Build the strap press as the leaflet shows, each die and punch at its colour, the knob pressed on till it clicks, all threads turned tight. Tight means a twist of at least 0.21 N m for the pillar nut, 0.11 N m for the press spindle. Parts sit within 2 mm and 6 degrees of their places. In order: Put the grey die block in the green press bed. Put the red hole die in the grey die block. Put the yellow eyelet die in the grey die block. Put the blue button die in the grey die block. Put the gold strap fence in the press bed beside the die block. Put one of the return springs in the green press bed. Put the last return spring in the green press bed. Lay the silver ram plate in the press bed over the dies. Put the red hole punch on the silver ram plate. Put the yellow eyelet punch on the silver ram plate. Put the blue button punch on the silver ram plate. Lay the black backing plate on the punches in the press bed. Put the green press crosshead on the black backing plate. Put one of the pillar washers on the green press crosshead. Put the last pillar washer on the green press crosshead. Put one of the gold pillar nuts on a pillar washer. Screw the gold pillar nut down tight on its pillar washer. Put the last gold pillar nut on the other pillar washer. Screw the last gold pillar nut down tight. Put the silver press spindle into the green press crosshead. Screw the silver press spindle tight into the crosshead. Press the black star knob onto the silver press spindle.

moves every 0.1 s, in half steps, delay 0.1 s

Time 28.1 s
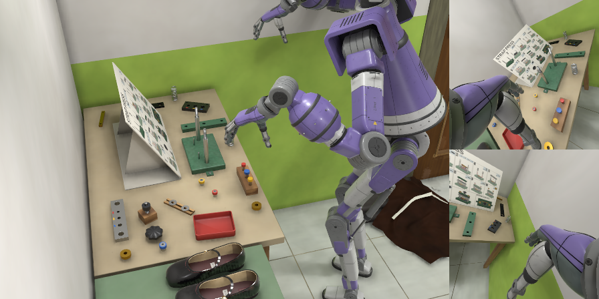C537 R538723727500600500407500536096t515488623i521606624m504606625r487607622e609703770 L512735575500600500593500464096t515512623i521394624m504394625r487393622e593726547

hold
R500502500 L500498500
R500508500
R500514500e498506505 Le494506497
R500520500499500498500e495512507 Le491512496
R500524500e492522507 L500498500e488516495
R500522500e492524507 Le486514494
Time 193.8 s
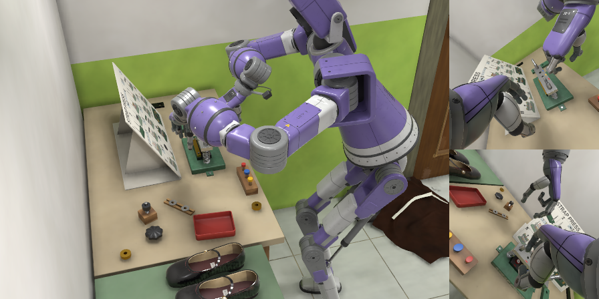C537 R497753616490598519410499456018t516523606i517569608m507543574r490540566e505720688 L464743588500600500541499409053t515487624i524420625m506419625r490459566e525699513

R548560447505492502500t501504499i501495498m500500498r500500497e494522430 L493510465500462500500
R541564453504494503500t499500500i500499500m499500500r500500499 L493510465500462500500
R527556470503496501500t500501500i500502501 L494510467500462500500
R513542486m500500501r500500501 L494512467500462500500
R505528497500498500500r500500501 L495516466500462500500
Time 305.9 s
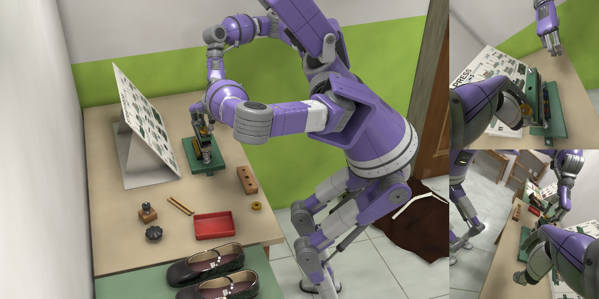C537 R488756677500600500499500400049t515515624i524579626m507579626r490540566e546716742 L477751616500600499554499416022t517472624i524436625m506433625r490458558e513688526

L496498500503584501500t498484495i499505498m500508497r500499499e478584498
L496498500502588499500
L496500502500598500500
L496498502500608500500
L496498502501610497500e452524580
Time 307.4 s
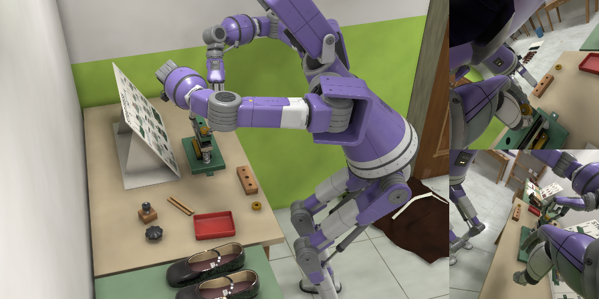C537 R488756677500600500499500400049t515515624i524579626m507579626r490540566e545716742 L476751615500600500401500515023t517472624i524435625m506433625r490456555e495702565

Lt499495499i500502500m500503499
Lt500501500i500499500m500499500e500490504
hold
Lt499501500i500498500m500498500
Lt499502500i500498500m500497500
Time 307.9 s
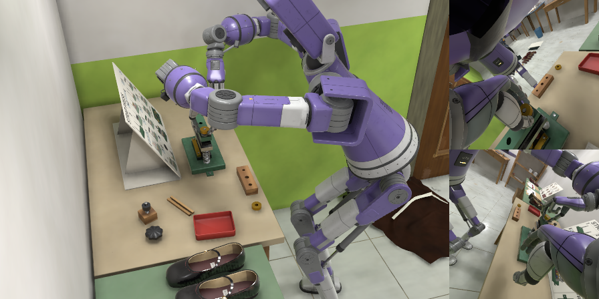C537 R488755677500600500499500400049t515515624i524579626m507579626r490540566e546716742 L476751616500600500401500515026t517474624i525434625m506432625r490456555e495700566

Lt499504500i500495500m500495500r500501501
L500500500t498506500i499493500m500495500r500502505
Li499495500
Lt499503500r500501505
Lr500501505
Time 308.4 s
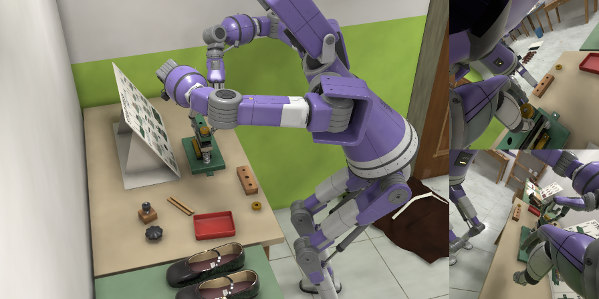C537 R488756677500600500499500400049t515515624i524579626m507579626r490540566e546716742 L476751616500600500401500515039t516480624i524427625m506426625r490458560e495700566

Lr500501505e501490502
L500500500500494500500r500501504
L500500500500458500500e504492473
L500502500500416500500
L499498498500392500500
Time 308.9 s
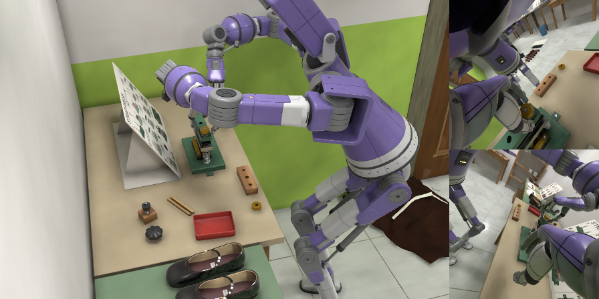C537 R488756678500600500499500400049t515515624i524579626m507579626r490540566e546715742 L476751616500600500400500494039t515481624i524427625m506426625r490460566e496699560

L499498498500386500500
L499498498502386499500e535492400
L500498500502386499500
L502498499502386499500e548474413
L502500499502388499500
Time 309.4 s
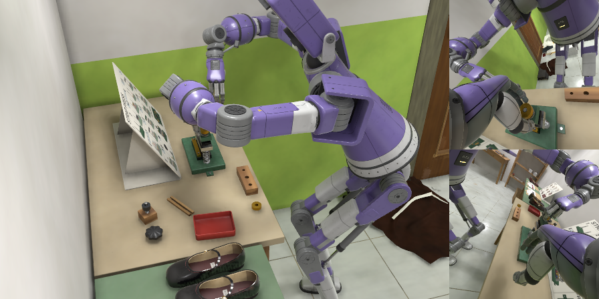C537 R488755677500600500499500400049t515515624i524579626m507579626r490540566e546715742 L476751616500600499453499412039t515481624i524427625m506426625r490460566e505696535

L500498500503396501500e548444447
L501498502503410501500
L501498502503418501500
L503498501503426501500
L504498498500430500500e517444514
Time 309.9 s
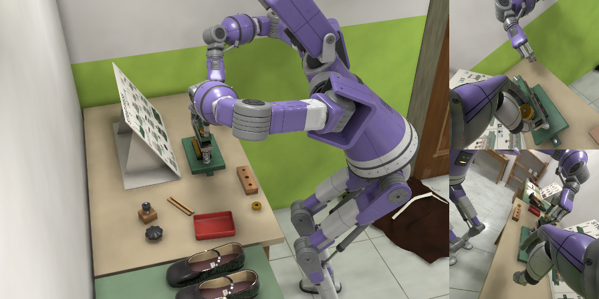C537 R488756677500600500499500400049t515515624i524579626m507579626r490540566e546715742 L476751616500600499537499407039t515481624i524426625m506426625r490460566e514680529

L502500499500432500500e503482510
L501502502500424500500e485520506
L498500501500414500500e470544512
L496496502501404502500
L498500501500394500500
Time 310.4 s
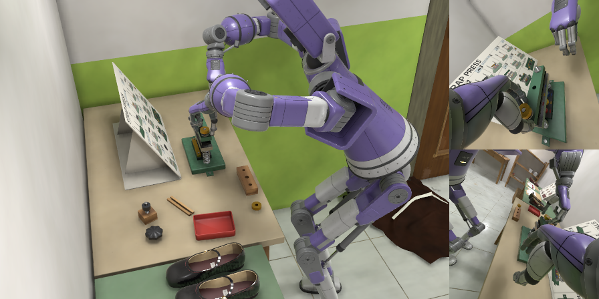C537 R488755677500600500499500400049t515515624i524579626m507579626r490540566e546715742 L477751616501600499584499446039t515481624i524427625m506426625r490460566e512681531

L499498503500390500500
L500500500498384501500
L500500500497386499500t500495500i500504500m500505500e466492609
L500502500497388499500
L500500500497404499500t500495500i500504500m500505500e482504580
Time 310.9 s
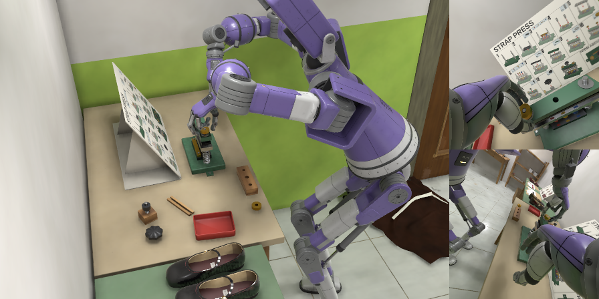C537 R488755677500600500499500400049t515515624i524579626m507579626r490540566e546715742 L476751616500600501586499551035t516479624i524428625m506428625r490460566e501680559

L503500501497446499500t499496500i500504500m500505500
Lt499496500i500504500m500505500
L502502499t500496500i500504500m500501499
L500502500499518498500t500499500i500501500m500502499
L501502502500560500500t500493498i499503499m500505498r500500499
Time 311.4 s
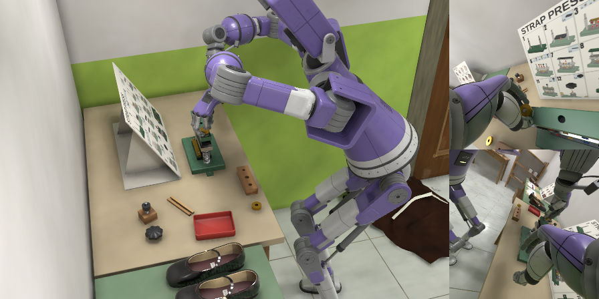C537 R488756677500600500499500400049t515515624i524579626m507579626r490540566e546715742 L476751616500600500564500576027t515474625i524433625m506432626r490460566e500681564

L500500500502596499500t501488497i499505499m500508498r500500497e519492422
L501500497502610499500t501487496i499505498
L502500499500614500500t500486496i499506498m500508497r500500497e532510394
L502500499500616500500t499484495r500500497
L500498500501612502500t498485496m499508497e543522402
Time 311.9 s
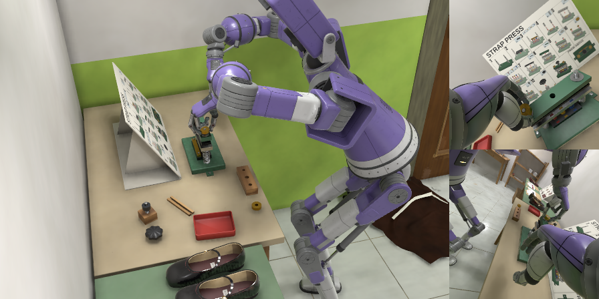C537 R488755677500600500499500400049t515515624i524579626m507579626r490540566e546715742 L476751616501600499600499497023t517472624i523435625m506433625r490460562e506682540

L499498498503604501500r500500497
L499500498502596499500r500499497e533506448
L497500499502588499500
L497498499502580499500
L496498500503578501500t498485496r500499498e498544483
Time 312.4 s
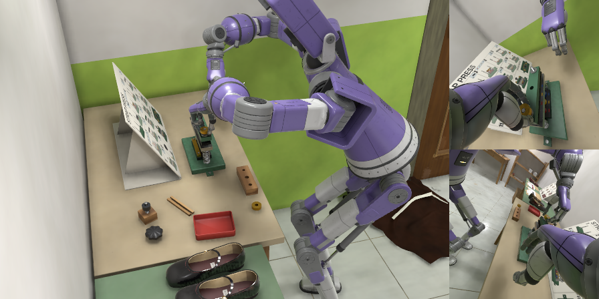C537 R488755677500600500499500400049t515515624i524579626m507579626r490540566e546715742 L477751616500600499566499425023t517472624i523435624m505434625r490459558e513685528

L496498502503580501500e486576487
Re500502500 L496498502502582499500e475596504
L496498500502590499500t497484495i500505499r500499499e466592525
L496498500502602499500
L496498502502610499500
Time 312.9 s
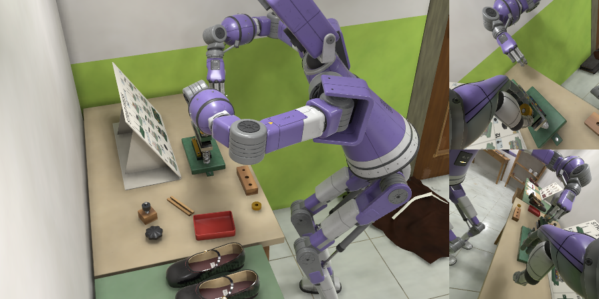C537 R488755677500600500499500400049t515515624i524579626m507579626r490540566e546716742 L477751615499600499487499401023t517472624i523435625m505434625r490457556e506706531

L497498504500612500500e451516590
L497500504500614500500t496485495m501508497e454500600
L498500505499614498500e461488605
L498498505499614498500
L500498504500616500500e476468604
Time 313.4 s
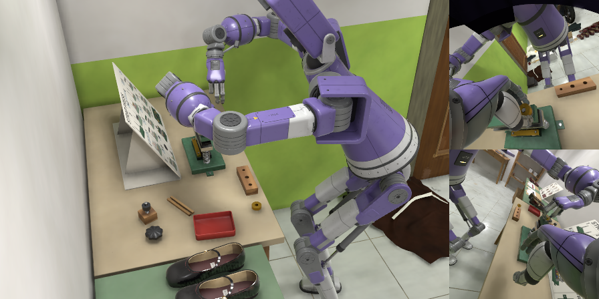C537 R488756677500600500499500400049t515515624i524579626m507579626r490540566e545716742 L476751615499600500408500461023t516472624i524435625m507433625r490457556e496707555

L501498506500596500500e489452581
L501498506497554499500
hold
L502498504500504500500
hold
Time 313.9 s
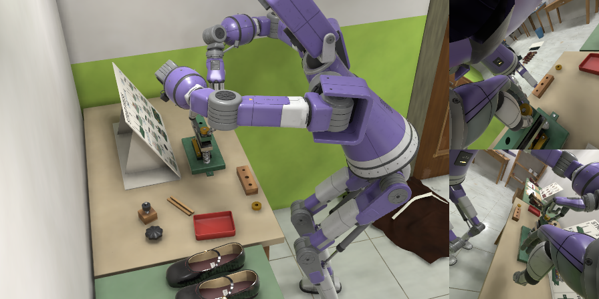C537 R488756677500600500499500400049t515515624i524579626m507579626r490540566e546716742 L476751615500600500401500515023t516472624i524435625m507433625r490457556e495701566

L503498505500500500500
Lt497491498i499503500m499505499
Lt499498500i500501500m500501500
Lt500501500i500499500m500499500
Lt500501500i500498500m500498500
Lt499501500i500498500m500498500
Lt499502500i500497500m500497500
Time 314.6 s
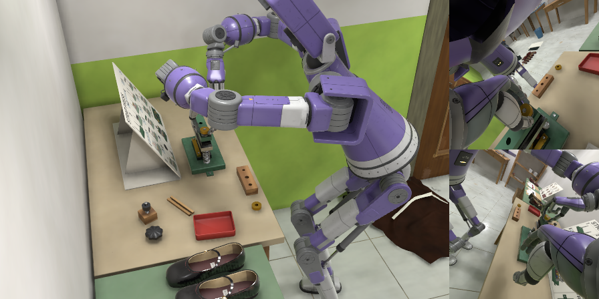C537 R488756677500600500499500400049t515515624i524579626m507579626r490540566e546716742 L476751616500600500401500515027t516475624i524433625m507432625r490457556e495701566

Lt499505500i500494500m500495500r500501503
L500500500t499506500i500494500r500502506
Lt499504500r500502508
hold
Lr500501504
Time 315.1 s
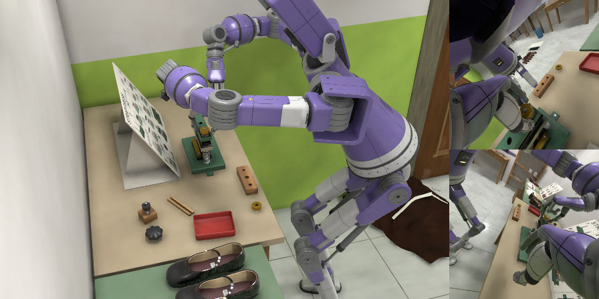C537 R488756677500600500499500400049t515515624i524579626m507579626r490540566e546716742 L476751616500600500401500515039t515480624i524426625m507427626r490459563e495701566

hold
L500500500500482500500r500500502
L500500500500440500500e508496455
L499500498500404500500
L499498498500388500500e523496404
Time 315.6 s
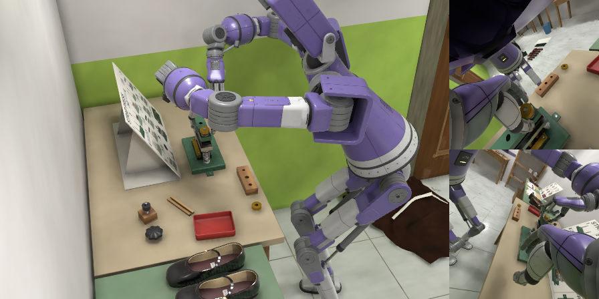C537 R488755678500600500499500400049t515515624i524579626m507579626r490540566e546715742 L476751616500600500401499486039t515481624i524426625m507426626r490460566e496701558

L502500499502388499500
L500498500502384499500e540488397
L500498500502384499500
L499498498503384501500e553468412
L502500499503390501500
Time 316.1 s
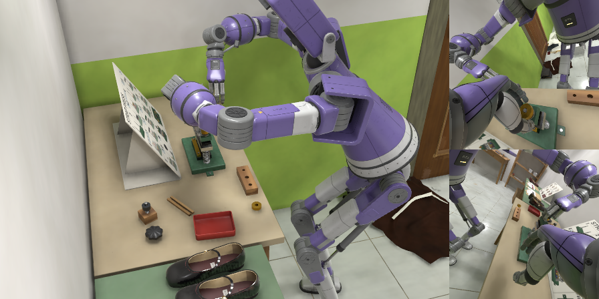C537 R488755677500600500499500400049t515515624i524579626m507579626r490540566e546715742 L476751616500600498461499408040t515481624i524426625m507426626r490460566e506697533

L503498501503402501500e546438455
L501498502503414501500e535424485
L500498500503420501500
L502498499502428499500
L503500501500434500500e509460516
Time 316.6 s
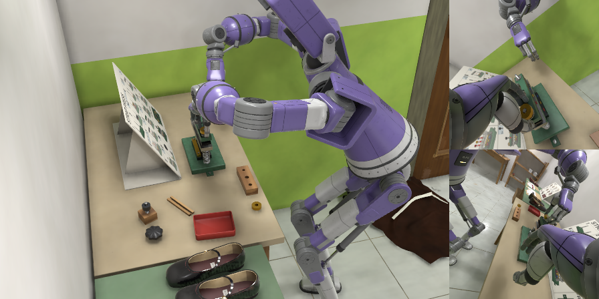C537 R488755677500600500499500400049t515515624i524579626m507579626r490540566e546716742 L476751616500600500542500409040t515481624i524426625m507426626r490460566e515679530

L503500501500434500500e497498506
L500500500500424500500e480532506
L497500499500410500500e467544518
L496500502501402502500
L499500503500394500500
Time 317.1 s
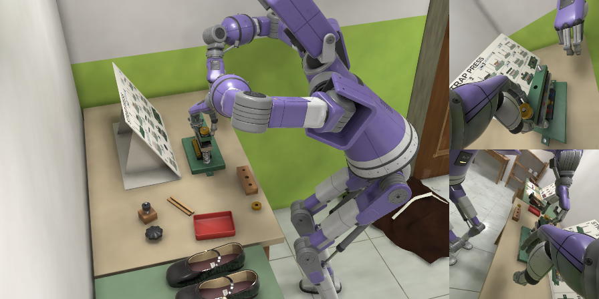C537 R488756677500600500499500400049t515515624i524579626m507579626r490540566e545716742 L476751616501600500591499458040t515481624i524426625m507426626r490460566e509683535

L499500503500386500500
L498500501498384501500t500499500m500501500e461484609
L500500500497386499500t500495500i499505500m500506500
L502500499497388499500e476500599
L503500501497416499500t500495500m500506500
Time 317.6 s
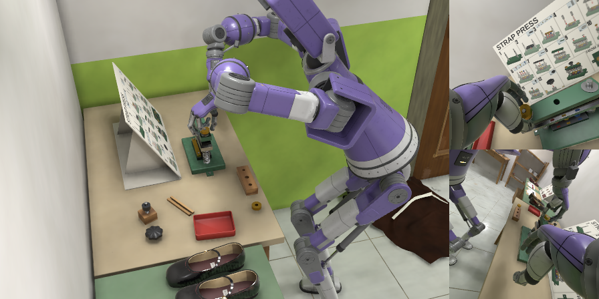C537 R488756677500600500499500400049t515515624i524579626m507579626r490540566e545716742 L476751616500600501583500556034t515478624i524428625m507430626r490460566e500681560

L503500501497458499500t500495500i500504500m500506500
L502500499499490498500t500496500i500504500m500501499
Lt500496500i500504500
L500502500499530498500t500498500i501500500m499504499
L500502500500574500500t500492498i500503499m499507498r500500499e513492448
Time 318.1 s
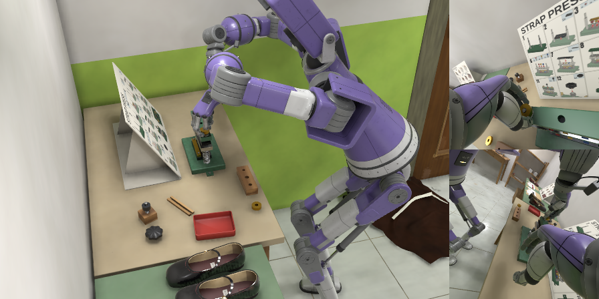C537 R488756677500600500499500400049t515515624i524579626m507579626r490540566e546716742 L476751616500600500565500576027t515474625i524433626m507432625r490460566e500681563

L502500499500602500500t501486496i499506498m499510497r500500497
L502500499500612500500t500483495i499507498m500509497e527502403
L500500500500614500500m500510497r500500497
L500498500502616499500t498484495r500500497e541520391
L499498498502610499500
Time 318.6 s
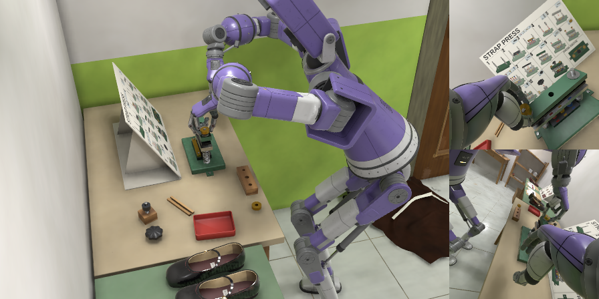C537 R488756677500600500499500400049t515515624i524579626m507579626r490540566e546716742 L476751616500600499600500491022t517472624i524435625m506434626r490460563e507683539

L499500498503602501500r500500497e540518426
L499500498503594501500e533506451
L499498498502586499500t497484495r500499497
L497498499502580499500
L496498502502576499500e492550489
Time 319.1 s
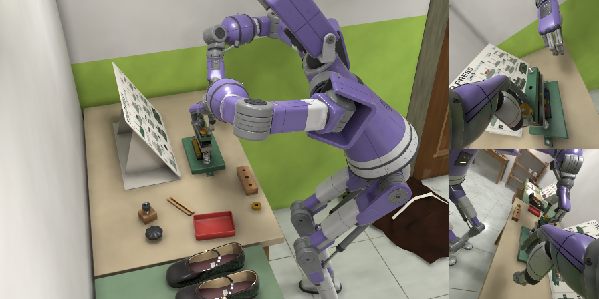C537 R488755677500600500499500400049t515515624i524579626m507579626r490540566e546716742 L477752616500600499557499418022t517472624i524435625m506434626r490459558e513687527

L496498502503580501500r500499498e481580494
L496498502502586499500e473602508
L496498500502594499500
L496498500502604499500
L496498502500614500500
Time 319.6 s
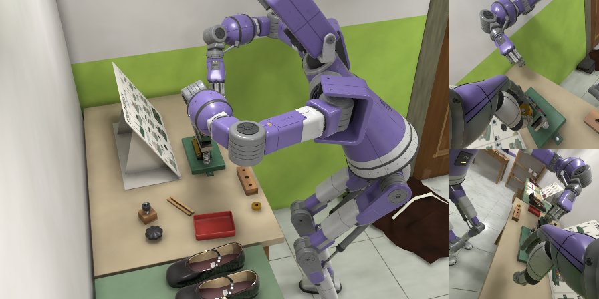C537 R488755677500600500499500400049t515515624i524579626m507579626r490540566e546716742 L477752616499600499482499402023t517472624i524435625m506434626r490458556e506706532

L497498504500616500500
L497498504499614498500t496484495m500509497r500499500e456498603
L497498504499616498500e464484606
L498498505500614500500e472482604
L500500504500616500500e481464599
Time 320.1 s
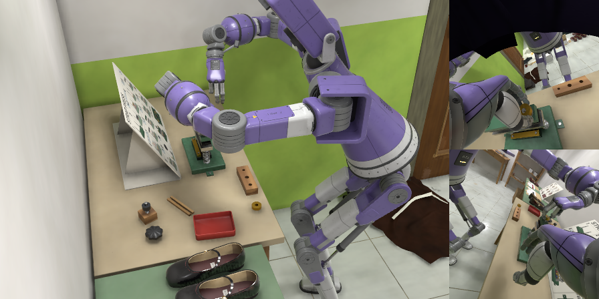C537 R488756677500600500499500400049t515515624i524579626m507579626r490540566e545716742 L476752615500600500406500467023t516472624i524435625m506434626r490457556e496707557

L500498504497584499500e491454573
L501498506497542499500
hold
hold
Li499504499m500508497
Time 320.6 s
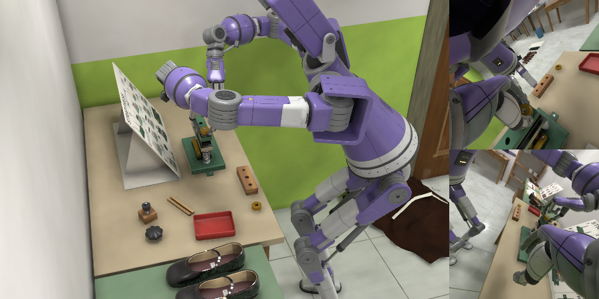C537 R488756677500600500499500400049t515515624i524579626m507579626r490540566e546716742 L476752615500600500401500515023t516472624i524435625m506434626r490457556e495701566

Lt498493498i499502499m500504498
Lt500501500i500499500m499500500
Lm500499500
L502498504t500502500i500499500m500498500
Lt499502500i500498500m500498500
Lt499503500i500497500m500497500
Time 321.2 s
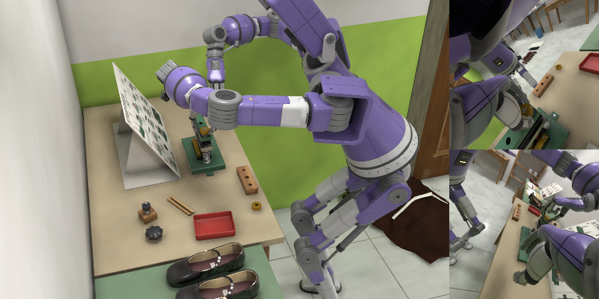C537 R488756677500600500499500400049t515515624i524579626m507579626r490540566e546716742 L476752616500600500401500515027t517475624i524433625m506432626r490457556e495701566

Lt499506500i500492501m500493500r500502504
Lt499505500i500494501m500495500r500503506
Lt499503500m500497499r500503507
Lr500501506
hold
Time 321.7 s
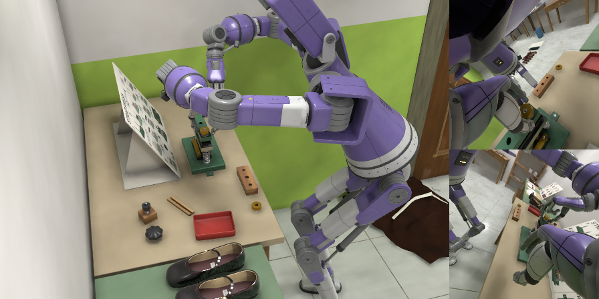C537 R488756677500600500499500400049t515515624i524579626m507579626r490540566e546716742 L476751616500600500401500515039t516480624i524426626m506426626r490460562e495701566

hold
L500500500500472500500r500500501
L500500500500426500500e507500446
L499500498500396500500
L499500498500388500500e525498403
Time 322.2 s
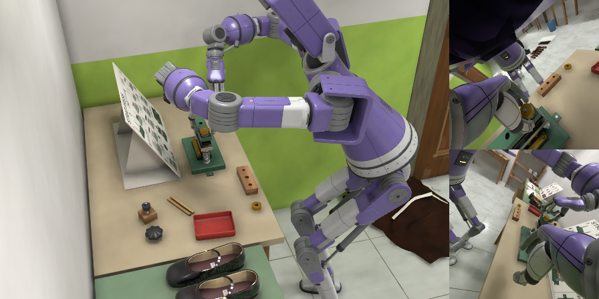C537 R488756677500600500499500400049t515515624i524579626m507579626r490540566e546716742 L476752616500600499402499480040t515481624i524426626m506426625r490460566e496701556

L500500500502386499500
L500498500502386499500e543488398
L500498500503388501500
L502498499503386501500e552462420
L502498499503394501500
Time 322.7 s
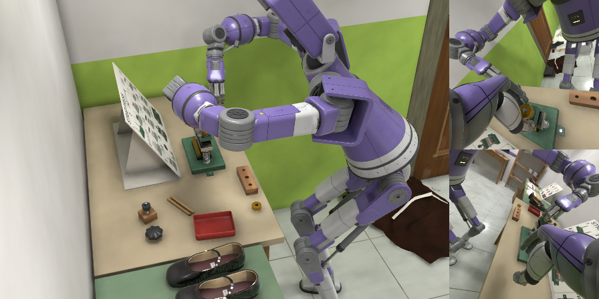C537 R488756677500600500499500400049t515515624i524579626m507579626r490540566e546716742 L476752616500600499467499406040t515481624i524426626m506426625r490460566e507696532

L500498500503408501500e541434467
L501500502503420501500
L501500502502426499500e527418508
L503500501502432499500e517438516
L502500499500436500500e507470510
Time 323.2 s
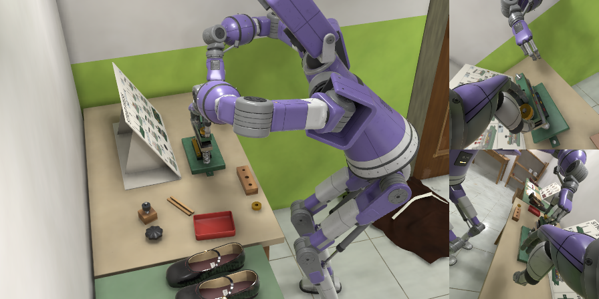C537 R488756677500600500499500400049t515515624i524579626m507579626r490540566e546716742 L476752616500600499544499410040t515481624i524426626m506426625r490460566e515678530

L502500499500432500500e493508504
L501500502500420500500e476538506
L498498501500404500500e463542524
L496498502501394502500
L498500501498388501500
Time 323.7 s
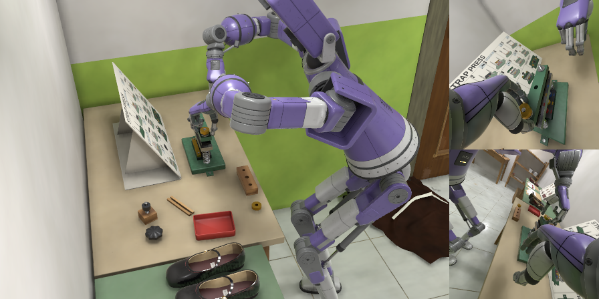C537 R488756677500600500499500400049t515515624i524579626m507579626r490540566e546716742 L476751616501600500593499464040t515481624i524426626m506426625r490460566e508683536

L498500501498388501500e459480606
L500500500498384501500t500498500i500503500m500502500
L500500500497384499500t500495500i500506500m500505500e471494606
L503502501499392498500i500506500
L503502501497428499500t500495500i500506500m500505500
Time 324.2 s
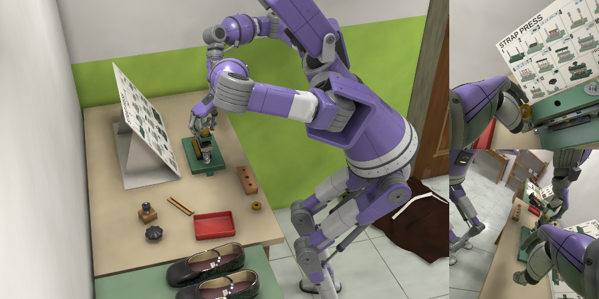C537 R488756677500600500499500400049t515515624i524579626m507579626r490540566e545716742 L476751616500600501579500561033t515478624i524430626m506429625r490460566e500682561

L503500501497470499500t500496500i500506500m500505500
Lt500496500i500504500m500505500
L502500499499506498500t500496500i499501499m500499500
L500502500499542498500t500495499i499505499m500503499e507490471
L500502500500584500500t500489497i498508498m500506498r500499498
